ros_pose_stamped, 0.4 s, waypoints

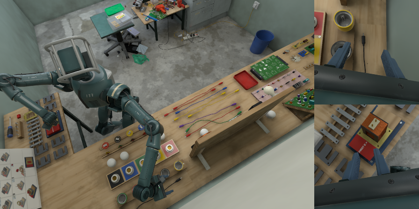R 350 -230 134, 9 -59 -80, -98 -17 2, 30. L 369 671 144, -43 45 -78, 73 68 -1, 67. Base. Camera 404 702 1145, -41 -26 -88, -41 91 -8
right_pose: {position: {x: 0.3498, y: -0.2297, z: 0.1339}, orientation: {x: 0.729, y: -0.608, z: 0.235, w: 0.209}}
right_gripper: {position: 0.0304}
left_pose: {position: {x: 0.3691, y: 0.6711, z: 0.1444}, orientation: {x: -0.377, y: -0.865, z: -0.129, w: 0.305}}
left_gripper: {position: 0.0674}
base: {forward: 0.0000, left: 0.0000, turn_left: 0.000}

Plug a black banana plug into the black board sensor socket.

right_pose: {position: {x: 0.3438, y: -0.2488, z: 0.1243}, orientation: {x: 0.680, y: -0.650, z: 0.244, w: 0.238}}
left_pose: {position: {x: 0.3533, y: 0.6937, z: 0.1412}, orientation: {x: -0.285, y: -0.896, z: -0.104, w: 0.325}}
base: {forward: -0.0001, left: 0.0000, turn_left: 0.000}
